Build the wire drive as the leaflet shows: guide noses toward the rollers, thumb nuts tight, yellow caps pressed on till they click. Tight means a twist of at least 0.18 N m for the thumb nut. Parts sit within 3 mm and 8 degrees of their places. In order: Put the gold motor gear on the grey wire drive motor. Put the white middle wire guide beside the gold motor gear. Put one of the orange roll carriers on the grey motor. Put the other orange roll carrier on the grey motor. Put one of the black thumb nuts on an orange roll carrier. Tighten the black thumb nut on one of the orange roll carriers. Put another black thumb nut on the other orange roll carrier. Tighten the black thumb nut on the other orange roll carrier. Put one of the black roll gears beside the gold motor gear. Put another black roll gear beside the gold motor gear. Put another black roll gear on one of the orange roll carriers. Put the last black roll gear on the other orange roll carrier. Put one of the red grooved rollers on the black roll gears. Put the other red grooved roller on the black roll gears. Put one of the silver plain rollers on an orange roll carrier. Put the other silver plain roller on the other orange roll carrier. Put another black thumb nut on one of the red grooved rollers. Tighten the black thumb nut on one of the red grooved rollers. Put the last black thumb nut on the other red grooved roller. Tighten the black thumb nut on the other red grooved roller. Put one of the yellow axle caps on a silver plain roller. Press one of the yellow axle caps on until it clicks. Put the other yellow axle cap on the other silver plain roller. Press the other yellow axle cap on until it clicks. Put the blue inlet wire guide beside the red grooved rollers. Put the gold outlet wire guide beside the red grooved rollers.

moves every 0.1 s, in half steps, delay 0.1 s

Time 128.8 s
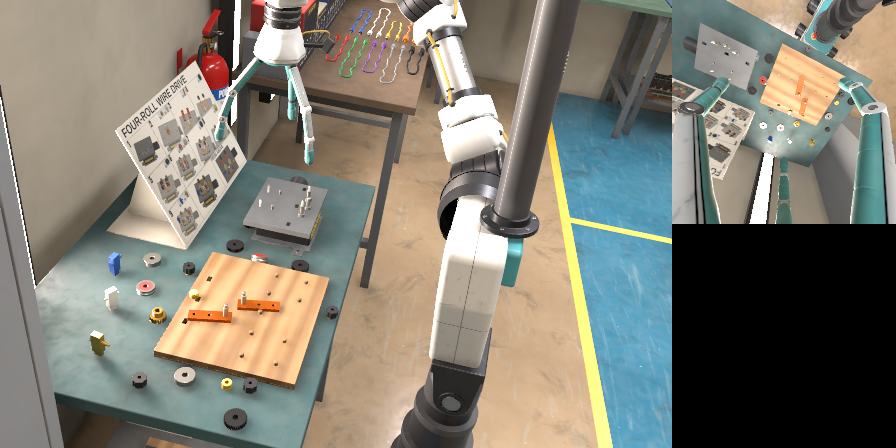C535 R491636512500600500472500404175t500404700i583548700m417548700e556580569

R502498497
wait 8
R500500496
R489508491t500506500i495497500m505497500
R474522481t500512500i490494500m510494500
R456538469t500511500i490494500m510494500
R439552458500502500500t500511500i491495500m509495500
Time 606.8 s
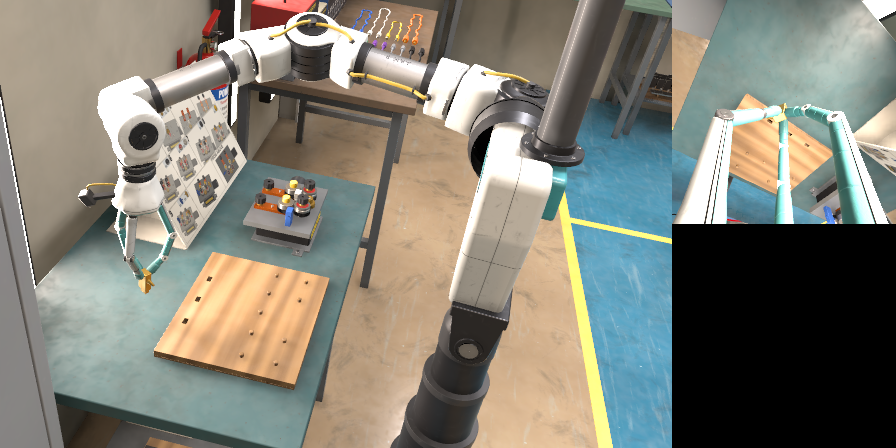C535 R439694482499600499510501600008t500488698i506504698m488506699e505601540

R575448608500534496500
R576452611500534496500
R574454610499534494500e582466598
R574456610499534497500
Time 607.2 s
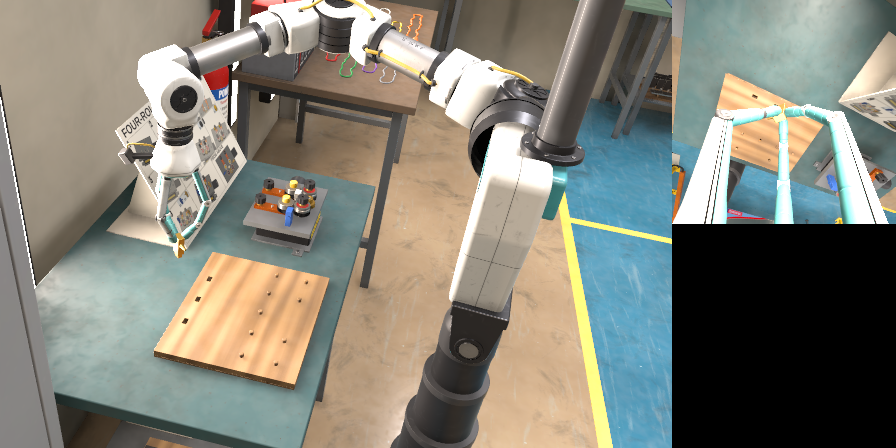C535 R451686501500600498529502596008t500488698i506504698m488506699e517595559

R576458611499534497500t499512496i494496497m513487493
R578462612499532497500
R576464614499532497500
R576466614499532497500t499511496i495496498
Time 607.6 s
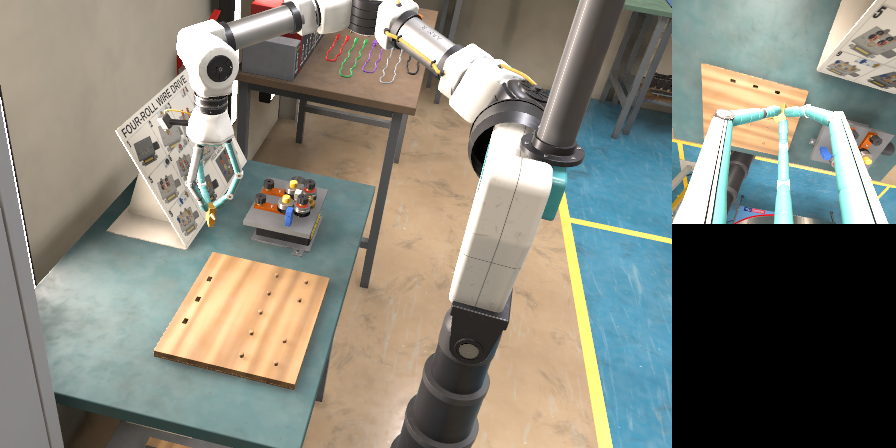C535 R465679522501600497548502587008t500489698i506504698m488506699e536590578

R576470614499534497500
R578474615500534496500e609502563
R578478615499534494500e611506557
R578482615500534496500e612510551
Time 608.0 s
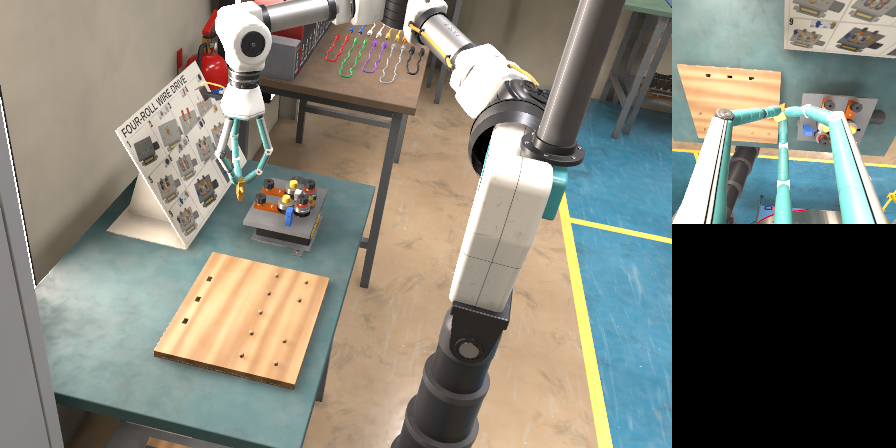C535 R477675541501600496564502577008t500488698i506504698m489506698e555590589

R579488613499534497500e613522547
R578494615499534497500t499511496i496496498e610528540
R578502615499532497500e613530535
R576512614500532496500
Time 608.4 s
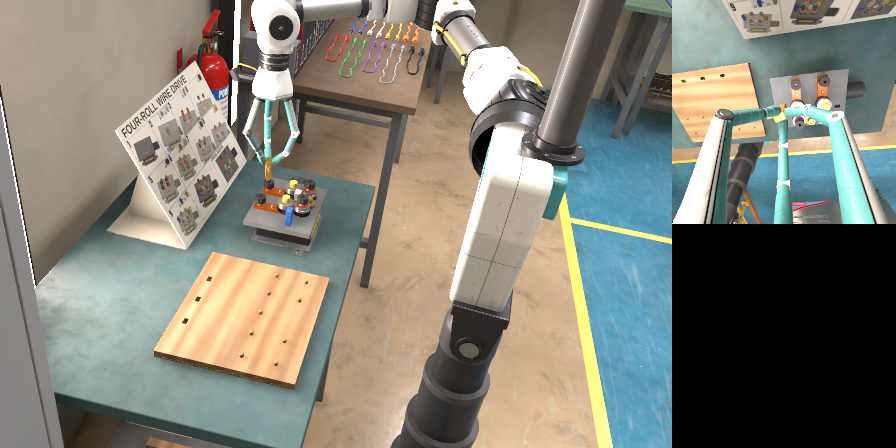C535 R488673558502600495576502565008t500488698i506504698m489506698e569592595

R576526611500532496500
R572546606500534496500
R566564597500534496500
R554578575501530498500
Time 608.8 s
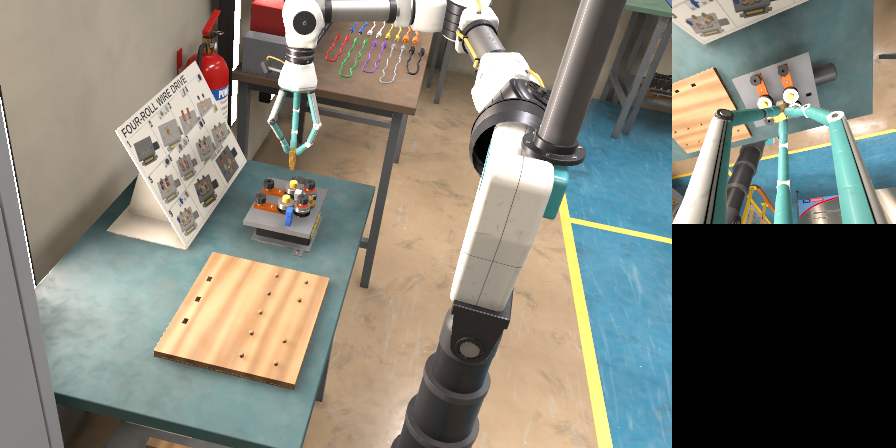C535 R500677577502600494587501549008t500488698i506504698m489505698e586598599

R539586554501526498500
R524578530
R512566515501510498500
R505540503
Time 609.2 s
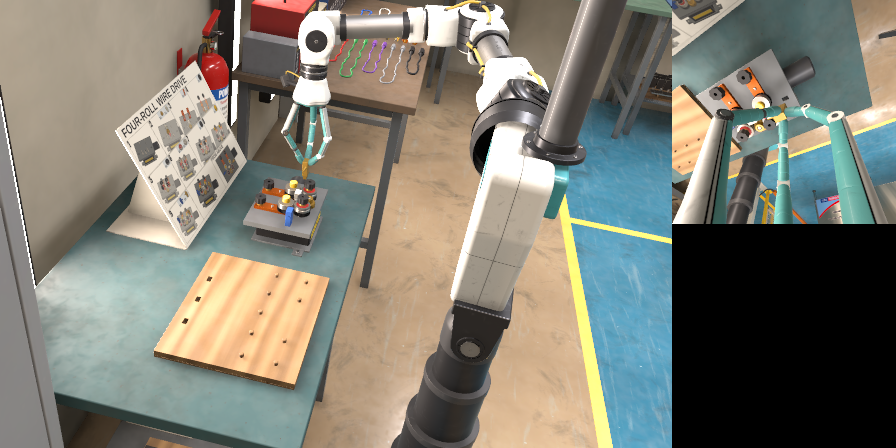C535 R508691588503600494594499535008t500488698i506504698m489505698e593604600

hold
R502504497
hold
Rt499511496i497496498
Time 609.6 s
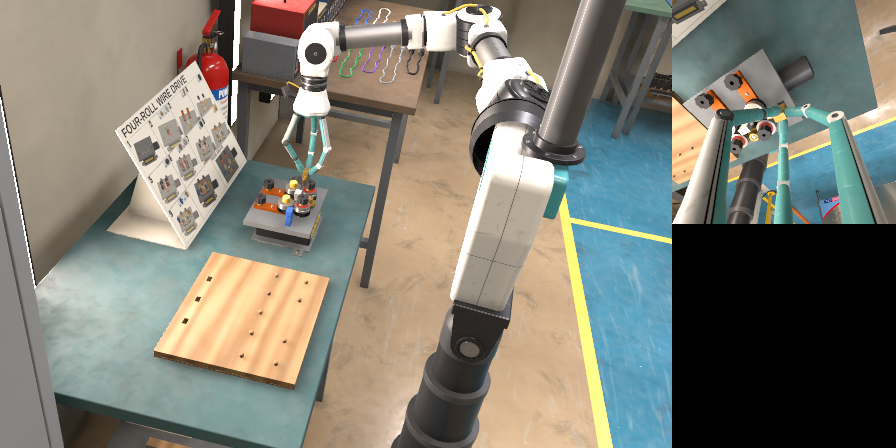C535 R508696589503600494594499534008t500488698i506504698m489505698e593605600

hold
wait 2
R500496496
hold
hold
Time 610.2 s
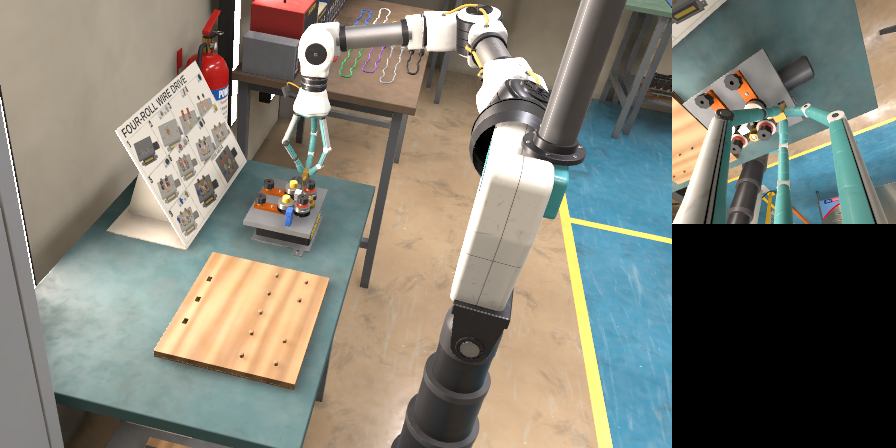C535 R508696589503600494594499534008t500488698i506503698m489505698e593605600

R500496496500496504500
R501496498497490508500
R503498499498488511500t499511496i497497499
R506502499
R504506498
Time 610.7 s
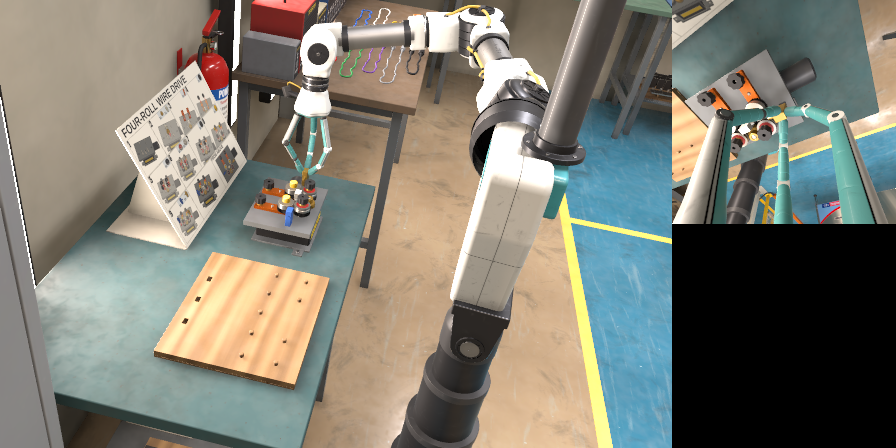C535 R508696589500600493592503538008t500488698i507503698m489506698e596606600

R502510497
R499510497
R501510498
R502510497
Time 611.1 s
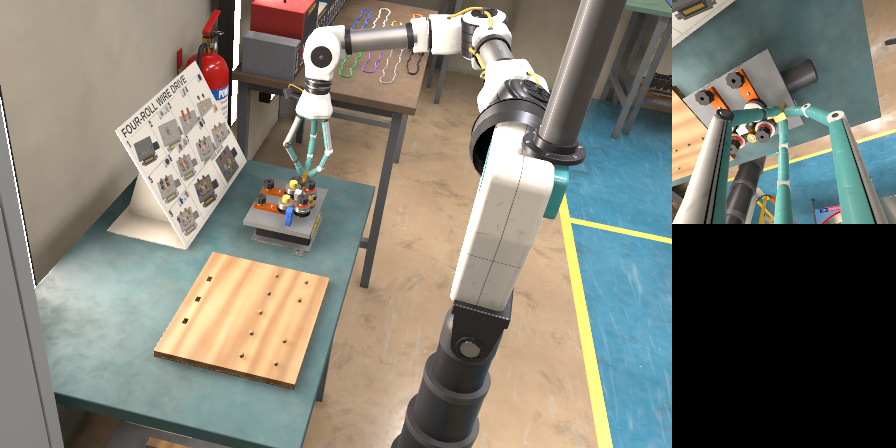C535 R508698589499600493592504539008t500488698i507504698m489506698e596607600

R502510497e497494498
Re497498501
hold
R502500497
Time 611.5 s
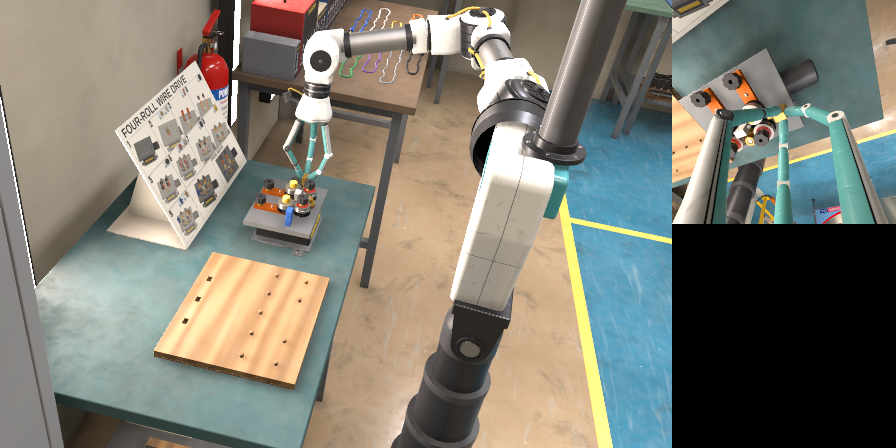C535 R508700589499600493592504539008t500488698i507504698m489506698e595606600

hold
hold
Rt499508497i498498499m509490495
Rt500503499i499499500m503497499
Rt500499500i501500500m499500500
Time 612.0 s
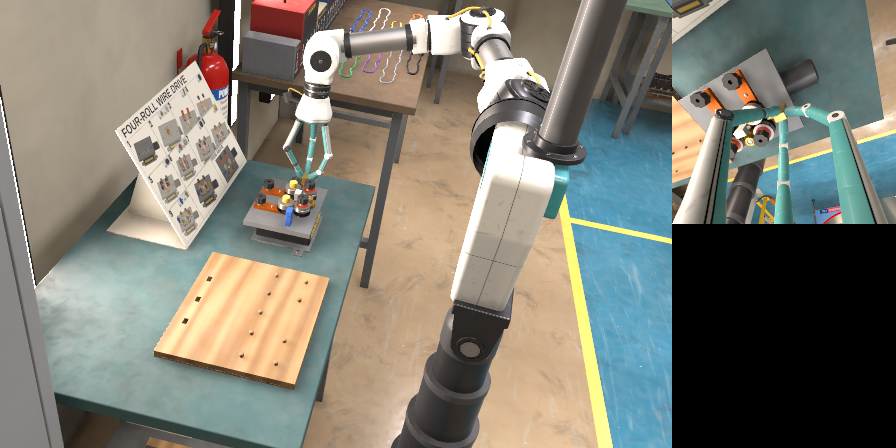C535 R508700589499600493592504539009t500488698i507504698m489506698e596606600

Rt500499500i501501500m499500500
Rt500498500i502501500m499500500
Rt500498500i503501500m498501500
Rt500494500i507504500m495503500
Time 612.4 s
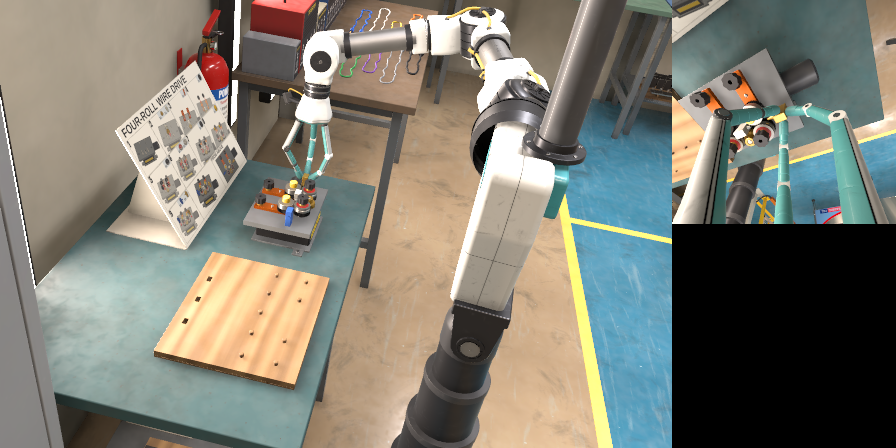C535 R508701589499600493592504539013t500486698i508505698m487507699e596607600

Rt500488501i514508501m490506501
Rt500489501i513508501m490506501
hold
Rt500497500
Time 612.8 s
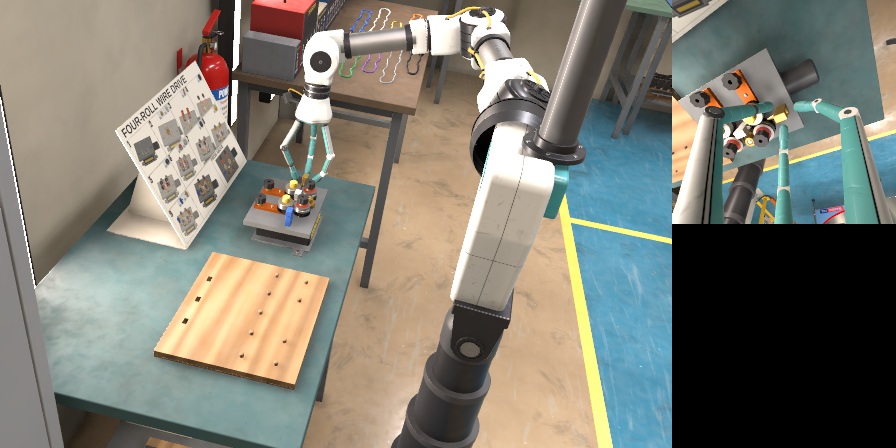C535 R508701589499600493592504539040t500473699i522513699m477513700e596607600

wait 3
R502494497
R502476494
R503456488
R505430470503500499500
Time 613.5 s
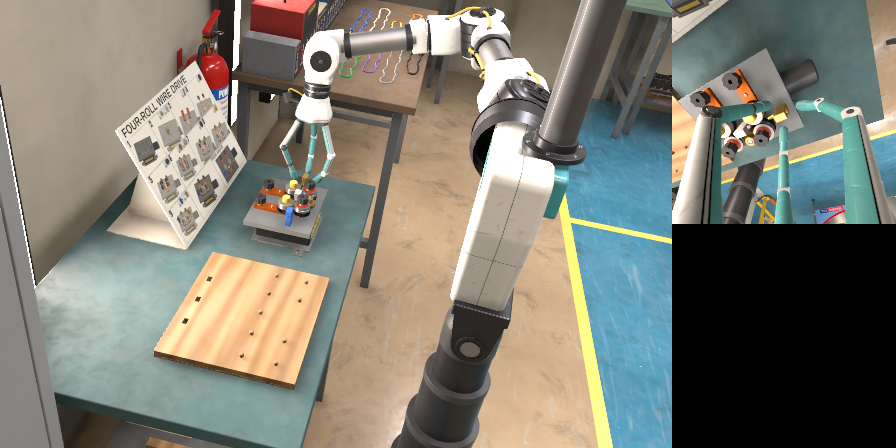C535 R508700589499600493592504539044t500471699i524514699m475514700e596606600

R509412449506500499500
R512406422
R514408402507500497500
R516420391507500497500e487472499
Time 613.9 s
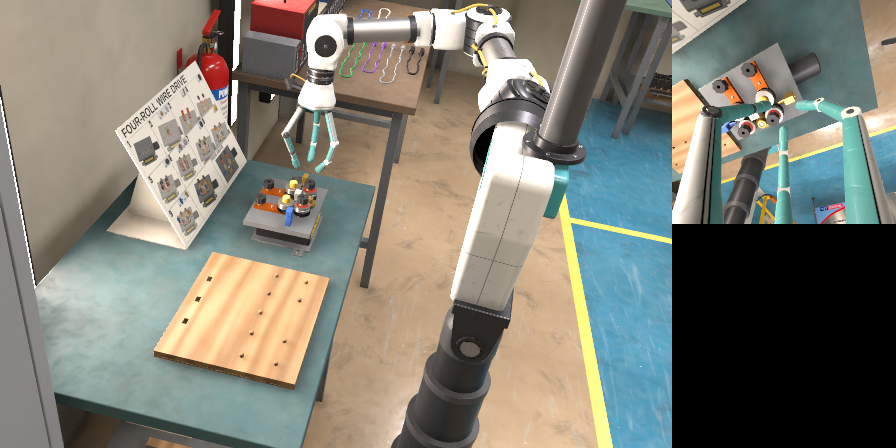C535 R509688582499600495592503539044t500471699i524514699m475514700e597605600

R516432391507500497500
R514448404506500499500
R512462422
R508478451
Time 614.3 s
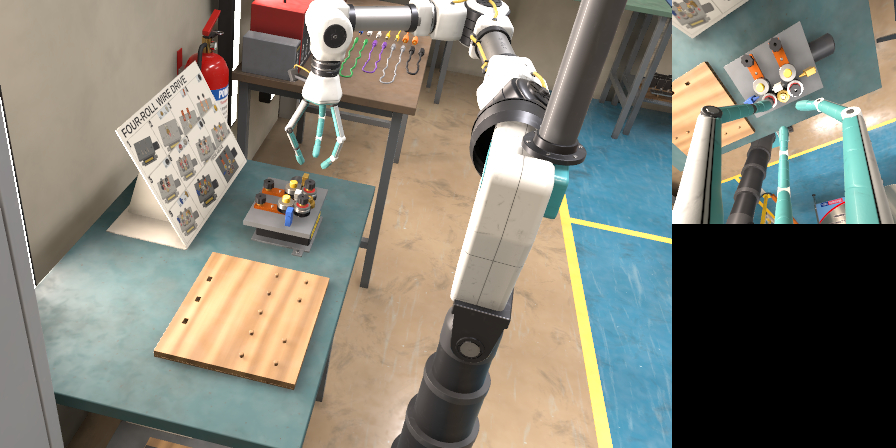C535 R511676566499600499592501539044t500471699i524514699m475514700e594600600

R505488474
hold
hold
hold
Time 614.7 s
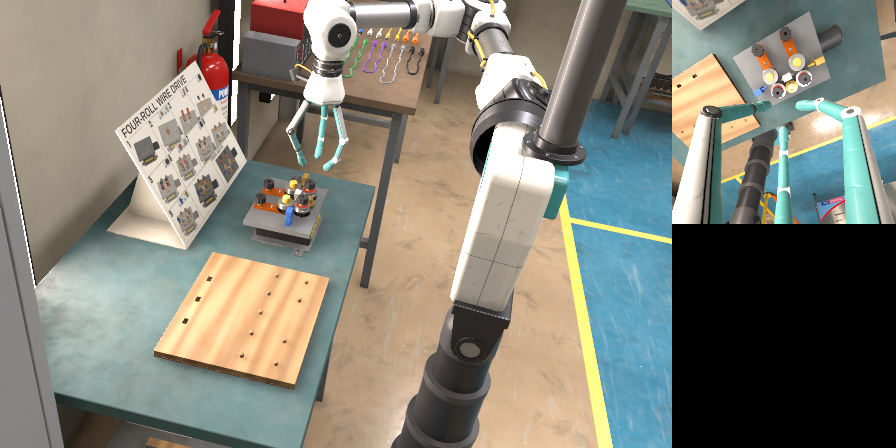C535 R512673560500600500592500539044t500471699i524514699m475514700e592598600

hold
hold
hold
hold
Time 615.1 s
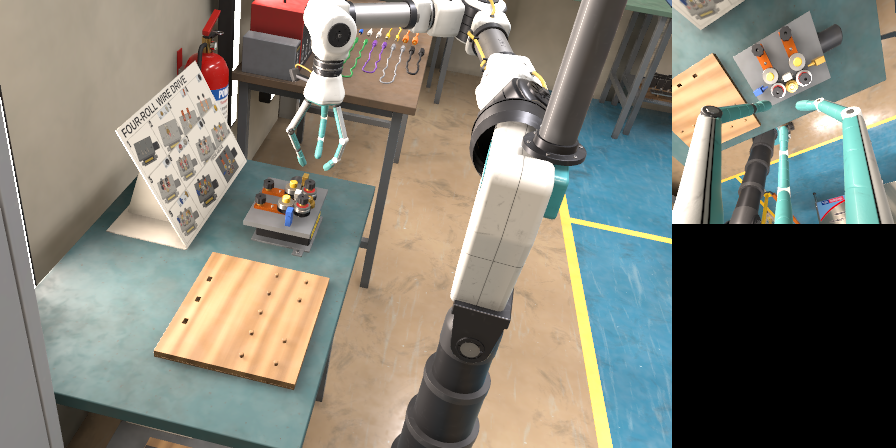C535 R512673560500600499592501539044t500471699i524514699m475514700e592599600

hold
hold
hold
hold
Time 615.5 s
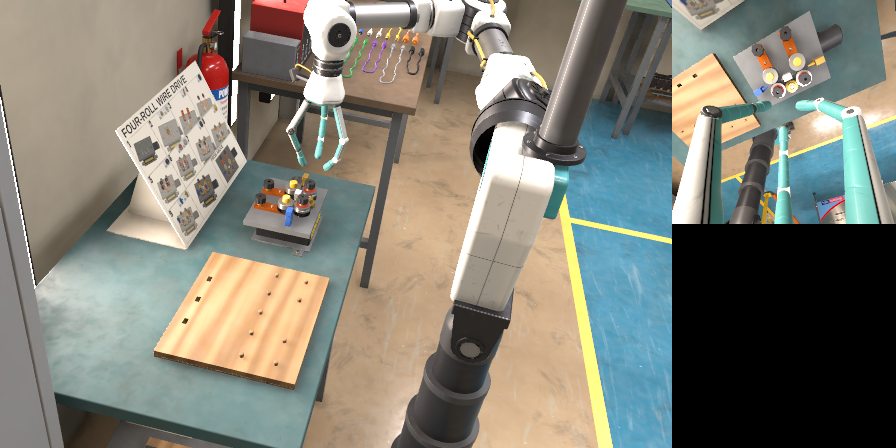C535 R512673560500600499592501539044t500471699i524514699m475514700e592599600

done
